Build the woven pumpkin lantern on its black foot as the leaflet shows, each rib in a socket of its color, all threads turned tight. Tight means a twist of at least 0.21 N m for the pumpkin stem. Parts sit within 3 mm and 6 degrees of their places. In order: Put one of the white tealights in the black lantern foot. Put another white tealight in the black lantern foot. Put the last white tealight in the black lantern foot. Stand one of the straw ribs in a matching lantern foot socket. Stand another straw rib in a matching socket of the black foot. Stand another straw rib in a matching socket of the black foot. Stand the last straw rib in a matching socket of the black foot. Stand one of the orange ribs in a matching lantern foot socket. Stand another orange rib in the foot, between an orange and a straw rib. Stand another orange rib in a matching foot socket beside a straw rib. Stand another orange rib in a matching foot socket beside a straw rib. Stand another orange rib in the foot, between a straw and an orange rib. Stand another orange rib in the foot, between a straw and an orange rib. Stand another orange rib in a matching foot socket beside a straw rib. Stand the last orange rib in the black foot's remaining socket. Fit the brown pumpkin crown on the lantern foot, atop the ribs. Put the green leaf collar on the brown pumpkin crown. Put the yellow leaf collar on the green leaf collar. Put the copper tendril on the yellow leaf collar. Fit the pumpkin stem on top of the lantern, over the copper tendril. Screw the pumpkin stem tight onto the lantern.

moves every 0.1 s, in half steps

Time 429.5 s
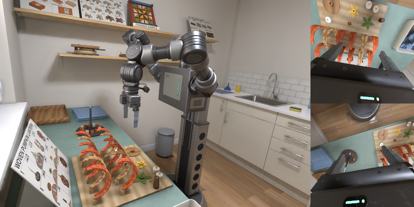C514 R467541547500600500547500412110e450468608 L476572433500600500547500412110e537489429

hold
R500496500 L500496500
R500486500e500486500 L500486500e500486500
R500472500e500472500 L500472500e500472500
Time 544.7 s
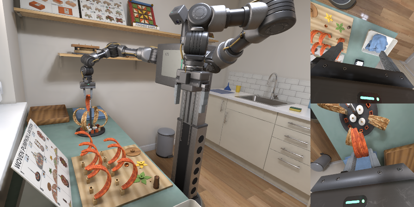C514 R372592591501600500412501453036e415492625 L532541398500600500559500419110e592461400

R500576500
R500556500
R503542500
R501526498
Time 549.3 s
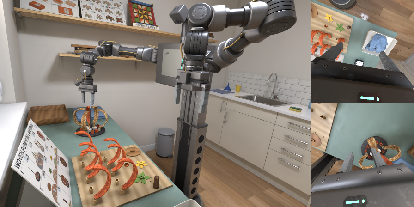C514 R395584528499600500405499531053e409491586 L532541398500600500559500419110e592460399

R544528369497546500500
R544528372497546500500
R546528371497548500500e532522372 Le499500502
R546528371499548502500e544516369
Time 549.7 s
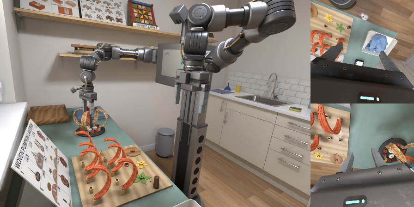C514 R405590501499600499420500560053e413497561 L532541398500600500559500419110e592460400

R546526371499546502500e552520368
R545526375497544500500
R539524388497540500500
R531520412499532502500
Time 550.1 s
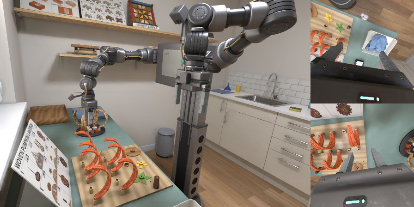C514 R414595477498600499442500581053e426503536 L532541398500600500559500419110e592460400

R523514439499522502500
R509506469499512502500
R502502491
hold
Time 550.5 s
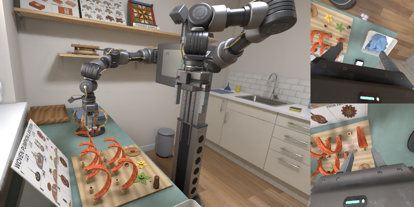C514 R416596471497600499448500586053e433506527 L533541398500600500559500419110e592460400

R499500502
R497502500
R498522499
R499546502500502500500
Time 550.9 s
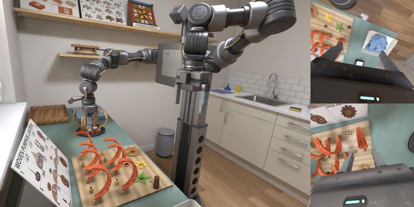C514 R416598471497600498448500585053e433507527 L532541398500600500559500419110e592460400

R499564502
R496570502
R498562503
R499544502
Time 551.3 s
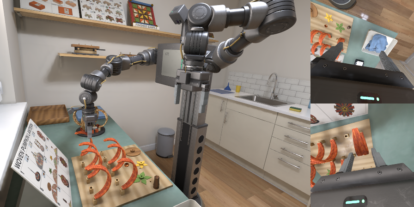C514 R415612471498600498449500586053e438516524 L532541398500600500559500419110e592460400

R499522502
hold
hold
R500500500500500500460
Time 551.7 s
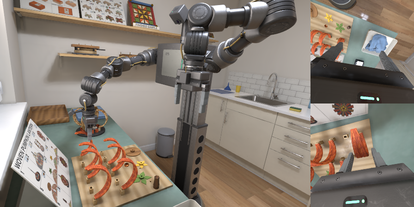C514 R415614471497600498449500586053e439518524 L532541398500600500559500419110e592460400

R500500500500500500460
R500500500500500500460
R500498500500500500463
hold
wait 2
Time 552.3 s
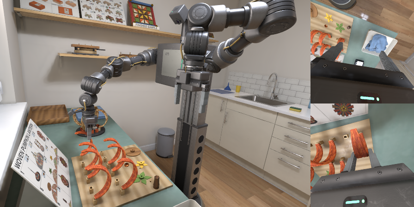C514 R415614471498600499449500586036e439518524 L532541398500600500559500419110e592460400

R500480500
R500458500
R500436500
R500424503
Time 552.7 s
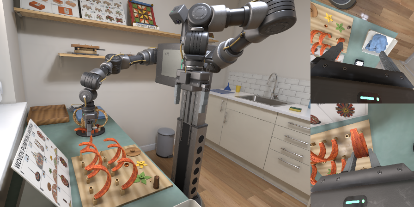C514 R415607471497600498449500586036e436513525 L532541398500600500559500419110e592460400

R500398500
R500376500e477406513
R500364500e487384513
R498362506500506500500e495378516
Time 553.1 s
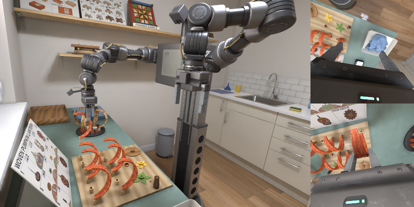C514 R415583471497600498449500586036e431495529 L532541398500600500559500419110e592460400

R486382525501534498500e491398531
R469406547500566497500e480424545
R454450565498592496500e467458558
R446482575498608496500e462480564
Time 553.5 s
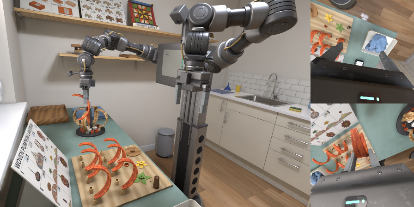C514 R410564479497600498486501599036e427479537 L533541398500600500559500419110e592460400

R445500579498614496500e462492564
R447504578498614499500e465494567
R448502576498612499500e468500564
R448500576498614499500e472500562
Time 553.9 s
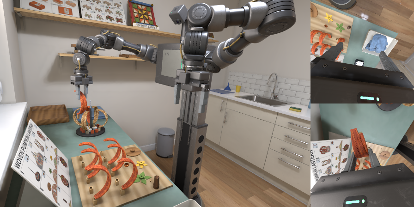C514 R398564495498600499562502578036e419478551 L532541398500600500559500419110e592460400

R448500576498614499500e476502560
R447502578498614499500e477504561
R445502579500614497500e480506558
R447502578500614497500e482508555
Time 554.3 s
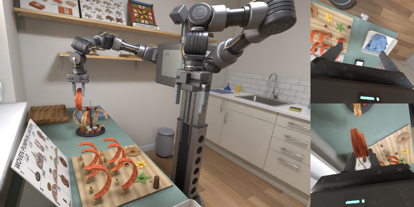C514 R389564508498600499598502519036e414478564 L532541398500600500559500419110e592460400

R448502576500614500500e486506550
R448502576500616500500e489504550
R447500578500614500500e491504547
R447500578498614499500e491508544
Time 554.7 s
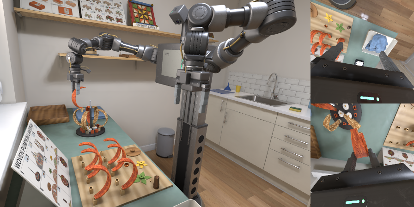C514 R376565526499600500575501434036e412480574 L532541398500600500559500419110e592460400

R445502576500614500500e494510541
R448502576500612500500
R449502575500610500500
R455502567500600500500
